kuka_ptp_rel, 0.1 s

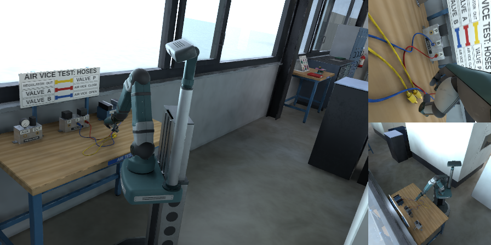R joints 77 14 132 -17 -42, 166 -495 50, -31 -42 -85, 71 -70 9, 15, tips 17 26 106, 17 68 107, 6 44 75. Torso joints 544. Base. Camera 319 1305 861, -30 -88 -36, -95 27 15

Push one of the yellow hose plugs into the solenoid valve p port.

PTP_REL {A1 0.04, A2 0.15, A3 0.13, A4 -0.65, A5 -0.32}
GRIP(15.3)
